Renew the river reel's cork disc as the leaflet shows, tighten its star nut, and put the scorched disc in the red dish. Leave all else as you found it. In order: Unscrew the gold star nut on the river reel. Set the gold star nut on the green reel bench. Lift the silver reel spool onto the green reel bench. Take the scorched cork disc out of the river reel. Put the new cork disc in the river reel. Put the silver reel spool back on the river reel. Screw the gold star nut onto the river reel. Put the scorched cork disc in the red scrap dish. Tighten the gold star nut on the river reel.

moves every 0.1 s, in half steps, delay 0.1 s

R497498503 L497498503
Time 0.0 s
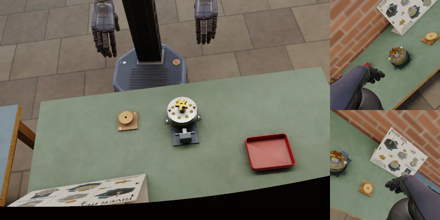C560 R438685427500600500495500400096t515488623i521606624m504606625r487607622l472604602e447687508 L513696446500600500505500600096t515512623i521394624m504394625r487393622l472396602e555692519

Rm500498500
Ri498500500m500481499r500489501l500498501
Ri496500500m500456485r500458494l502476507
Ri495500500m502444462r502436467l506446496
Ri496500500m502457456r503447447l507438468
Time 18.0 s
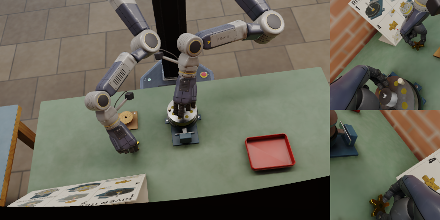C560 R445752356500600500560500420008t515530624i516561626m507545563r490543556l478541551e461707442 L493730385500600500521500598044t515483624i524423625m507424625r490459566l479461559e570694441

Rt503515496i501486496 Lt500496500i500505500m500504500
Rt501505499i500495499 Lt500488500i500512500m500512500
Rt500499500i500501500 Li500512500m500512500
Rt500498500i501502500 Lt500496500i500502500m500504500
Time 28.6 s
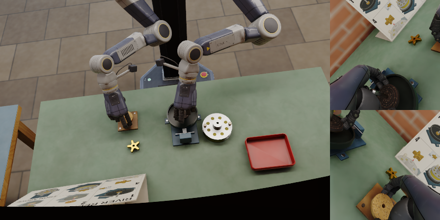C560 R437749387500600500531500405049t515516624i524579625m506580625r490540562l479540556e470720468 L493738385500600500521500598048t516484624i524421625m506420625r490460562l479460556e570699444

R500478503i499491499r500500497l500500498 L504414501r500500497l500500498e501454476
R501456501 L514420494e504458482
R507430501r500501497l500501498 L547450482r500499497l500499498e527476504
R520412500 L579484469e544496527
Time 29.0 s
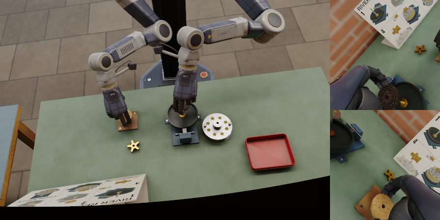C560 R437745387500600500531500405048t516515624i524579626m506579626r491540559l479540554e471719466 L494721384500600500521500598048t515484624i524422626m506421625r490460559l479460553e570691439

R547414501 L595506462e548506537
R572428502r499501499l500501498 L595514462e544508538
R591448500 L592516462r500499499l500499499e538508535
R599464497 L592516462e532506533
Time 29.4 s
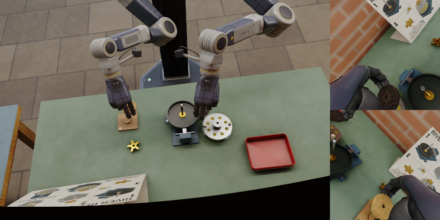C560 R447728386500600500531500405048t516515624i524579626m506579626r490541557l479541552e477712463 L513720376500600500521500598048t515484624i524422626m506421625r490459557l478459552e580691447

R605476497r500502499 L592516462e527506530
R605482497 L592516462r499499499e521502524
R606486499 L592516462
R605488497e524484530 L592514462
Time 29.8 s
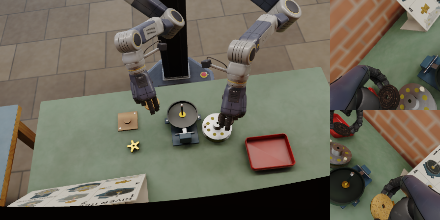C560 R469722385500600500531500405048t516515624i524579626m506579626r490543556l478542551e484709470 L534724367500600500521500598048t515484624i524422626m506421625r490458556l478458551e587692453

R596492497e523482525 L591516463
R582496500e517488520 L591516463
R551508500 L589520462
R520518500 L585524463
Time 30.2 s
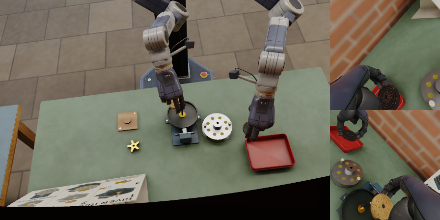C560 R491720385500600500531500405048t516515624i524579626m506579626r490543556l478542551e489705475 L554728359500600500521500598048t515484624i524422626m506421625r490458556l478458551e589691456

R501516501 L574536469
R497506503499500499500 L557544477
R497498503 L534544489
L513536496
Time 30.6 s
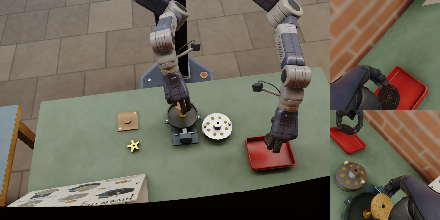C560 R493723385500600500531500405048t516515624i524579626m506579626r490543556l478542551e488707477 L571736352500600500521500598048t515484624i524422626m506421625r490458556l478458551e587692454

L501520501
hold
hold
hold
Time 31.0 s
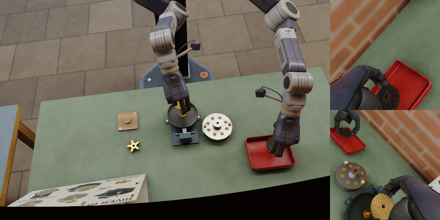C560 R493723385500600500531500405048t516515624i524579626m506579626r490543556l478542551e488707477 L573742351500600500521500598048t515484624i524422626m506421625r490458556l478458551e585694454

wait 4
R497500503
R494502503
R494504503
R497504503
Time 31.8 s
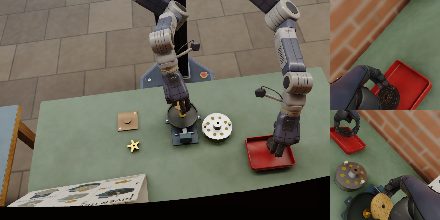C560 R493723385500600500531500405048t516515624i524579626m506579626r490543556l478542551e488707477 L573742351500600500521500598048t515484624i524422626m506421625r490458556l478458551e586694454

R499506501
R499508501
hold
hold
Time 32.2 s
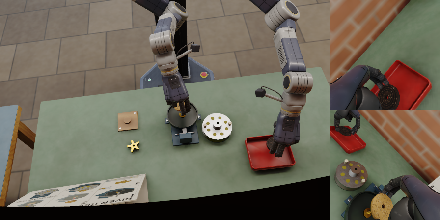C560 R493725385500600500531500405048t516515624i524579626m506579626r490543556l478542551e488708477 L573742351500600500521500598048t515484624i524422626m506421625r490458556l478458551e586694454

hold
R497512503
R497528503
R499542501
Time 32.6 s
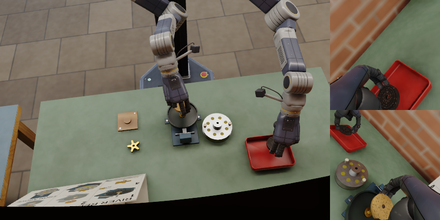C560 R493727385500600500531500405048t516515624i524579626m506579626r490543556l478542551e487709478 L573742351500600500521500598048t515484624i524422626m506421625r490458556l478458551e586694454

R499552501
R499554501e486518514
R497548503
R497536503 L499498501
